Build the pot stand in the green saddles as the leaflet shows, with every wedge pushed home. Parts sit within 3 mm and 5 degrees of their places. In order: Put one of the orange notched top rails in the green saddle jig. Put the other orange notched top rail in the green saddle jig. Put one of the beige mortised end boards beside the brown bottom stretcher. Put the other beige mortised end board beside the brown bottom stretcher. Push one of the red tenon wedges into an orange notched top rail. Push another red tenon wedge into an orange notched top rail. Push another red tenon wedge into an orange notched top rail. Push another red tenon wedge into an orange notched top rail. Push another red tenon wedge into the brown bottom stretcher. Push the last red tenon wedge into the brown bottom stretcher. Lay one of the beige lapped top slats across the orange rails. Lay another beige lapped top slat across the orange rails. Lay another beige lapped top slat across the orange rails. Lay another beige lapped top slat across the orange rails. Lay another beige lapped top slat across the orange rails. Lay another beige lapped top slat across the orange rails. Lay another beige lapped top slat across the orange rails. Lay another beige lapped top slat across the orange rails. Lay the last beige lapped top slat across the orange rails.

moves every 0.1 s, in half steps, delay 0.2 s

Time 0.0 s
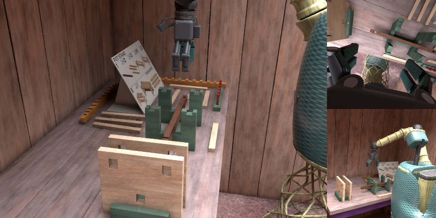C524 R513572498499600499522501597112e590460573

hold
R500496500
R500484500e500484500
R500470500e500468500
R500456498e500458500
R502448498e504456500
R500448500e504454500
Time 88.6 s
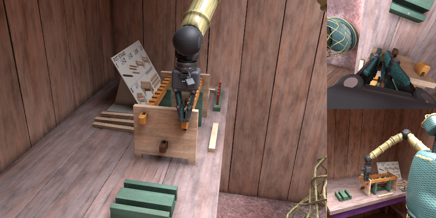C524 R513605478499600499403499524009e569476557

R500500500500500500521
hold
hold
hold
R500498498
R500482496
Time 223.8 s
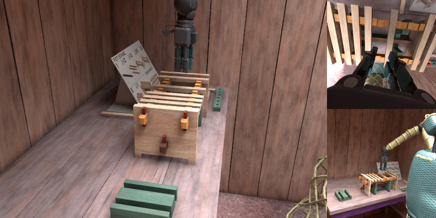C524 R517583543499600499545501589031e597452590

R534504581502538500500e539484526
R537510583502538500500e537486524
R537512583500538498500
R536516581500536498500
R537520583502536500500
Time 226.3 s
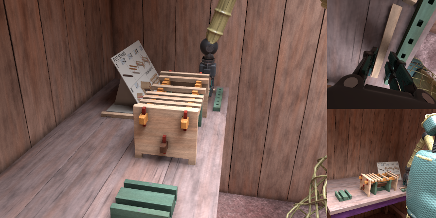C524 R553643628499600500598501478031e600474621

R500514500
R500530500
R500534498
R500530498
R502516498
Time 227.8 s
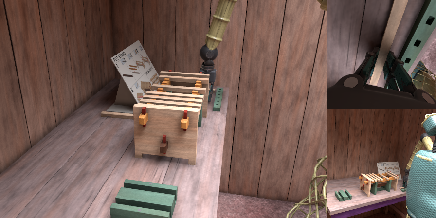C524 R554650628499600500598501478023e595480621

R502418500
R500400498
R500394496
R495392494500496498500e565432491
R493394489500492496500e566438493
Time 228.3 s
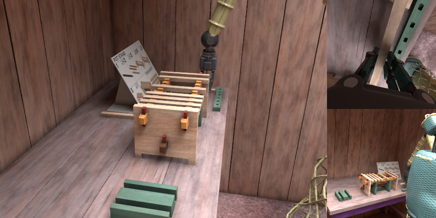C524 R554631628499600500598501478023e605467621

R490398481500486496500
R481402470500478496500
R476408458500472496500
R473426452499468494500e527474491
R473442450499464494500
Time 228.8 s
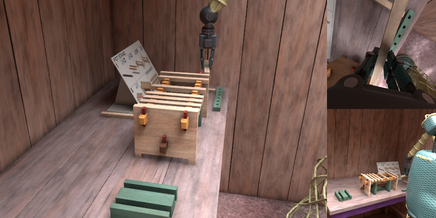C524 R550601622501600500600499494023e623449616

R471460453499462494500
R471470451500462496500
R473478449500464496500
R475482450502464496500e483504490
R473484450502464496500e481504490
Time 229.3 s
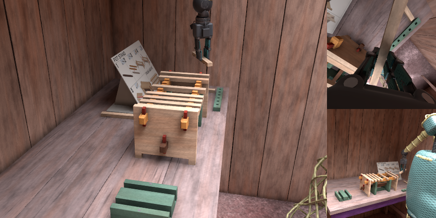C524 R543590608505600501596494528023e623446613

R471484451502464496500e478504486
R471484451502464496500
R473486450502464496500
R473488450502464496500
R473492450504464498500
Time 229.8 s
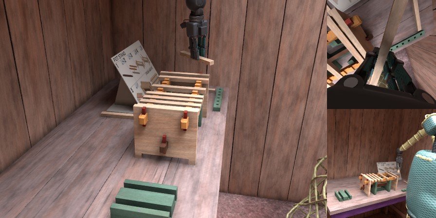C524 R536586597508600505583490556023e618447610

R473494452504464498500e474506481
R473496450504464498500e472510485
R471500451502464498500e470510481
R471504451502464498500e467510475
R473512450504464498500e465512473
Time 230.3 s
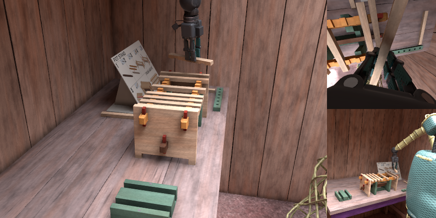C524 R528585582508599512556485582023e609448602

R473520452504464500500e463514472
R475538454504466500500e455522472
R478552460504470500500e453528473
R485558473502480500500
R493550487500490500500
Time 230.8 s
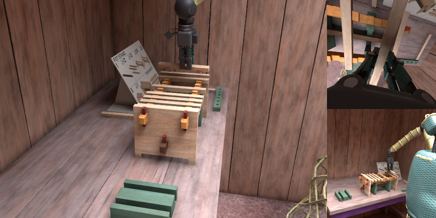C524 R521593570505598518527481594023e597454595

R500528496
hold
hold
hold
R500502498
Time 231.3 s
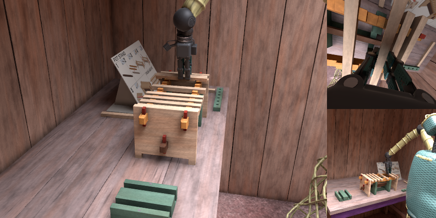C524 R520600568504598518523481595023e593457593

R500506498
R502508498
R502508498
R500510498
R500506498
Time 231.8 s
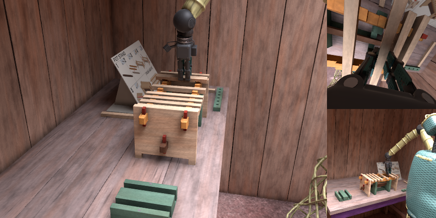C524 R520601568504598518523481595023e592458592

R500504496
R500504498490500503500
R502506502481500506500
R503508506477500506500e528526582
R503510506479500506500
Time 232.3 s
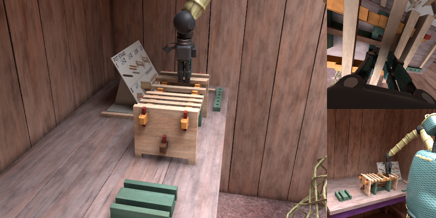C524 R520603568503599514523485596023e592459594

R500508504482500504500
R502504500
R504504498498500500500
R506504497
R506504497
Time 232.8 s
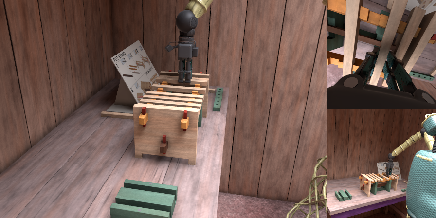C524 R521604569499600500523500597023e598464609

R506504497
R504502498
R502504500
R500506500
hold
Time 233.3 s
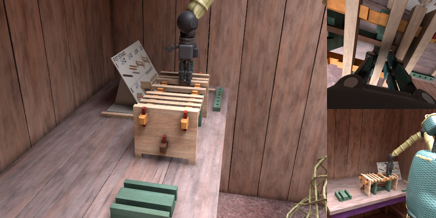C524 R521605569499600500523501597023e598464609

hold
R502500500500500500510
R502500500500500500508
R500500500
hold
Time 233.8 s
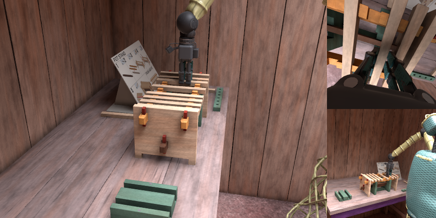C524 R521606569499600500523501597032e598465609

R500496500
R500474500
R502448504
R506436519e542476522
R512440539e550482535
R519462566e553492547
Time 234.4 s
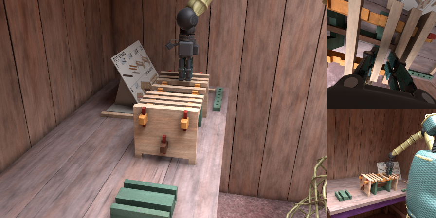C524 R521600569499600500523501597031e601462610

R525488588500502498500e552504555
R528512598e546516560
R526526598e540522556
R526538596e533528551
R528544596e531532549
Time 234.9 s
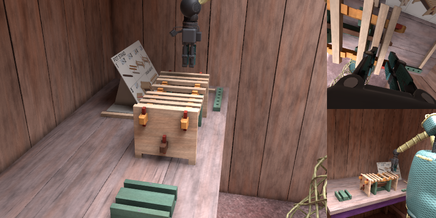C524 R527593591499600499524501597031e616462626

R528548594502502500500e529534547
R526550594
R525552590
R525554588e524540542
R525556588500502500500
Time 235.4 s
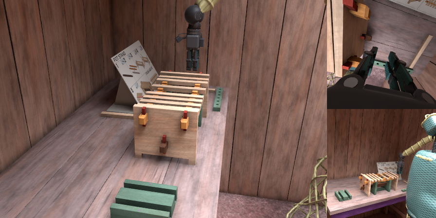C524 R534606617500600499525501597031e624472639

R527558590
R525558588e520544536
R525558586e520548536
R525560586e518550534
R525560586e517550530
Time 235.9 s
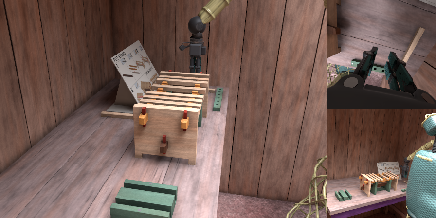C524 R540620639500600499526501597031e629482648

R525562584502502502500e515552529
R524560582e515552527
R519548566e510544521
R515538549
R509520525
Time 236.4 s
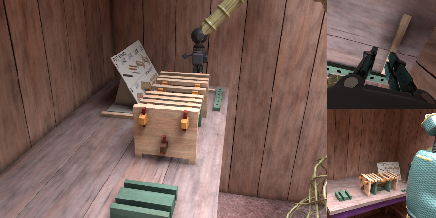C524 R547639664500600499527501596031e634499658

R503504508
hold
hold
hold
hold
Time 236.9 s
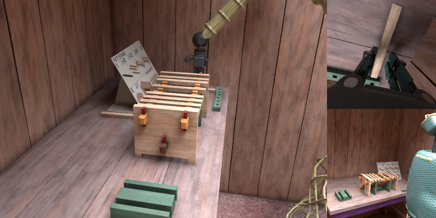C524 R548642669499600500527500596031e635501659

R500516498
R500530498
R500534498
R500528498
R502516498
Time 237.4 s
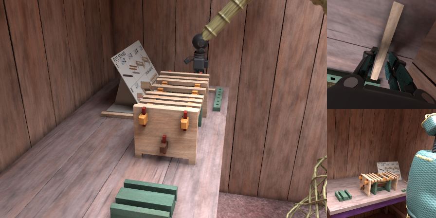C524 R548646669499600500527500596031e633503659

hold
hold
R500498498
hold
R500500498500500500469
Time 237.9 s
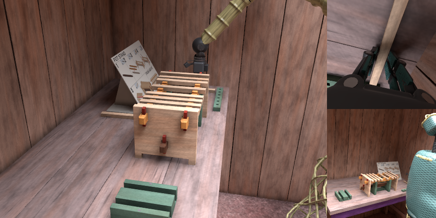C524 R548650669499600500527500596031e631505658

R500498498
hold
hold
R500484498
R500458498e518480502
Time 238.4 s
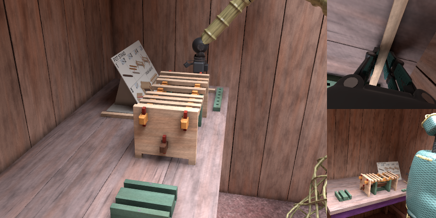C524 R548650669499600500527500596023e631505658

R497428492e528464501
R496406482e532448495
R493400471502500498500e525440487
R487402455e514438480
R482408444504500498500e503436474
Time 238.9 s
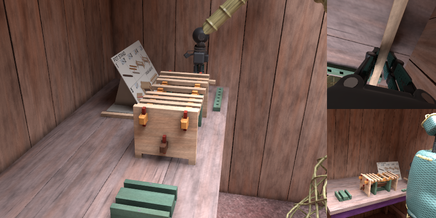C524 R547631666499600500527500596023e638494658

R481418432504500498500e493438469
R480428422504500498500e484442463
R475436414504500498500e476446460
R473446408504498498500e467450455
R472454406504498498500e461452452
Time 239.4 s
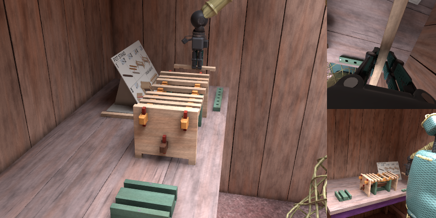C524 R543612650500600504527497596023e637480651

R474460402504500498500e459454450
R472462402504500500500e459458448
R472464402504498500500e458460444
R472464400504498498500e458464442
R474466400504500498500e456466440
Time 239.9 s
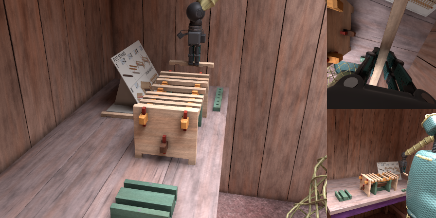C524 R535599621501600509525491596023e624465634

R472470400504500500500e456468438
R470470401504498500500e455472436
R472474398504498500500e455474434
R471476396504500500500e455478430
R471480396504500500500e454482428
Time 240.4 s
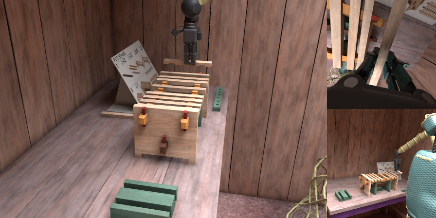C524 R527591594503599513524487596023e612456616

R472488398504498498500e452488428
R472496398504498498500e448494425
R472514404504500500500e446502427
R475532416504500500500e445514433
R484544437e451520449
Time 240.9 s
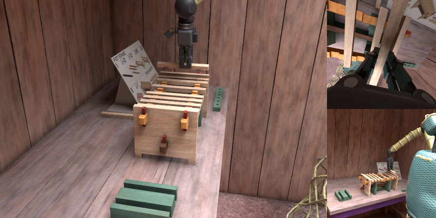C524 R521589570504598517524482596023e601453600

R490548465e461522470
R497540486500500502500e475518487
hold
hold
hold
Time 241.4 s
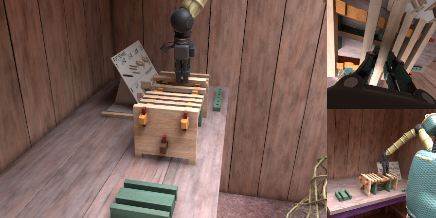C524 R517600558504598519524481595023e589458587

hold
R500504500
R500508500
R502510498
R500510498
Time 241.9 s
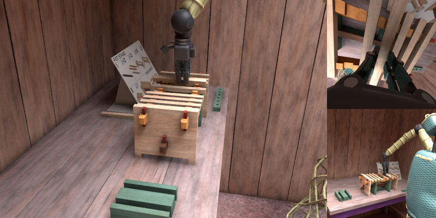C524 R517600558504598519524481595023e589459587

R500508498
R500506496
R500502496498500500500
R500504500488500503500
R500506502479500506500
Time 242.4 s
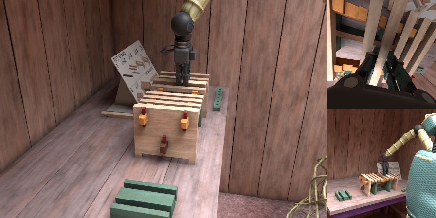C524 R517603558504598519523481595023e588460587

R502508504477500506500
R502510504479500506500
R502508502484500504500
R504504500
R506504497498500500500
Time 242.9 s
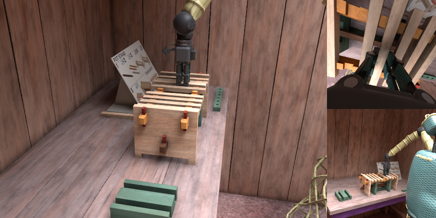C524 R518604559500600502523498597023e592463600

R506504497
R506504497500500500500
R506504497
R504502498
R502504498e497508506
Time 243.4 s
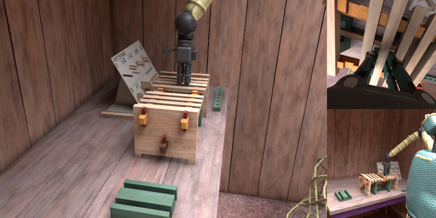C524 R518605559499600499523501597023e593464603

R500504500
hold
hold
hold
R500500498500500500510
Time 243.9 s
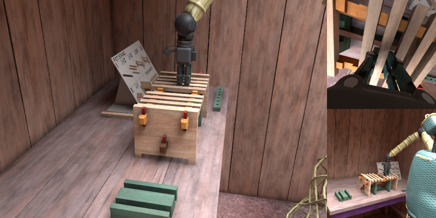C524 R518606559499600499524501597023e593465604

R500500498500500500508
hold
hold
R500484500
R498456500
R486436503
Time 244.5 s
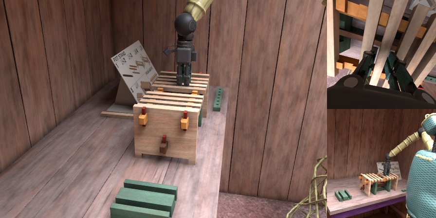C524 R518606559499600499524501597031e593465604

R469430509e519488510
R444448518e501508510
R416474527e476532502
R403504530500498498500e455550497
R397522531e445562492
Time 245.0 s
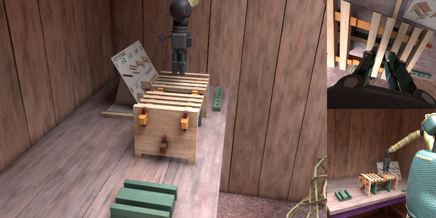C524 R512591561499600499523501597031e597462606

R399534532e440568486
R401542532502498502500e440574484
R403548530e440578480
R404552528e443582476
R408560527
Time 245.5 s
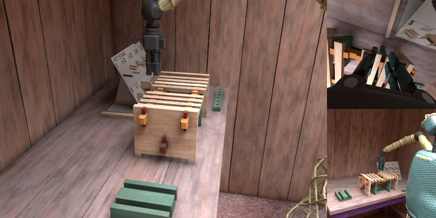C524 R482598570501600499522500598031e579483602

R416570525500498502500
R428582521
R444594518
R461604512e466596479
R478610504e474590485
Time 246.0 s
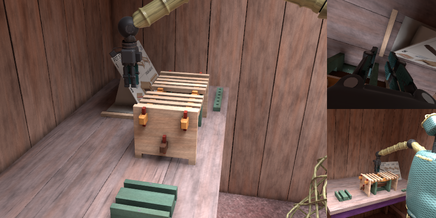C524 R460616577501600499521501598031e565509594

R490600501
R498582500
R502550500
R502522498
hold
